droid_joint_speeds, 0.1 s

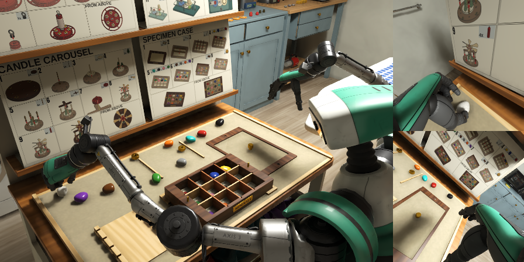R joints 145 73 -83 120 91 -92 47, 497 -255 185, 2 1 -100, 100 1 2, 96, tips 15 -12 123, 21 106 124, 4 106 125, -13 107 122, -28 104 102. L joints 104 40 -56 50 36 -71 71, 807 451 58, 36 -12 -92, -50 -86 -8, 22, tips 15 -21 124, 15 -73 125, 6 -43 74, -10 -41 66, -22 -39 60. Torso joints 80. Base. Camera -51 763 709, 60 -62 -50, -72 -70 1

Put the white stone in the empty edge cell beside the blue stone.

[0.00, 0.00, 0.00, 0.00, 0.00, 0.00, 0.00, 0.00, 0.000, 0.000, 0.000, 0.000, 0.000, 0.000, 0.000, 0.000, 0.000, 0.000, 0.000, 0.000, 0.000, 0.000, 0.000, -0.16, 0.05, 0.02, 0.08, -0.01, 0.10, 0.09, 0.71, 0.000, 0.000, 0.000, 0.000, 0.000, 0.000, 0.000, 0.000, 0.000, 0.000, 0.000, 0.000, 0.000, 0.000, 0.000, 0.000, 0.000, 0.000, 0.00]
